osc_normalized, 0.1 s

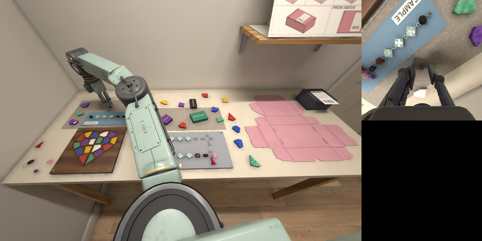R 854 292 821, 0 0 -100, 76 65 0, 31. Base. Head -11 49. Camera 233 -15 1290, 65 -13 -75, -20 -98 0

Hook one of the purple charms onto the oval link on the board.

[0.000, 0.001, -0.023, 0.000, 0.000, 0.000, 0.64, 0.000, 0.000, 0.000, 0.000, 0.000]
